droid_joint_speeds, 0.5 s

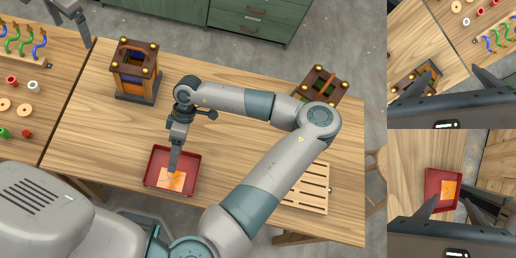R joints 94 36 -104 121 -64 82 -10, 371 -141 115, -50 1 -87, -87 1 50, 83. L joints 101 41 -90 87 98 -97 -159, 666 277 250, 0 0 -100, 43 90 0, 128. Torso joints 700. Base. Camera 74 -196 1053, 41 2 -91, 22 -97 8

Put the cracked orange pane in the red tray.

[0.05, 0.02, 0.06, 0.01, 0.07, 0.05, 0.02, 0.00, 0.00, 0.00, 0.00, 0.00, 0.00, 0.00, 0.00, 0.00, 0.000, 0.000, 0.000, 0.000]
